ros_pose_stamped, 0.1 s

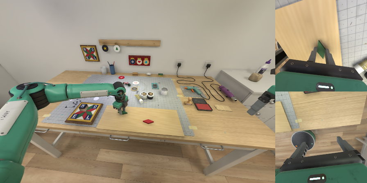R 408 -526 262, 0 0 -100, 0 -100 0, 110. L 588 131 28, 0 0 -100, 88 -47 0, 29. Base. Camera 141 1 563, 79 3 -61, 3 -100 0
right_pose: {position: {x: 0.4085, y: -0.5255, z: 0.2620}, orientation: {x: 1.000, y: 0.000, z: -0.002, w: 0.001}}
right_gripper: {position: 0.1100}
left_pose: {position: {x: 0.5881, y: 0.1307, z: 0.0283}, orientation: {x: -0.859, y: -0.513, z: -0.001, w: 0.001}}
left_gripper: {position: 0.0286}
base: {forward: 0.0000, left: 0.0000, turn_left: 0.000}

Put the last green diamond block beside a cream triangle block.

right_pose: {position: {x: 0.4081, y: -0.5254, z: 0.2623}, orientation: {x: 1.000, y: 0.000, z: -0.002, w: 0.002}}
left_pose: {position: {x: 0.5881, y: 0.1303, z: 0.0374}, orientation: {x: -0.859, y: -0.513, z: -0.001, w: 0.000}}
left_gripper: {position: 0.0239}
base: {forward: -0.0001, left: 0.0001, turn_left: 0.000}
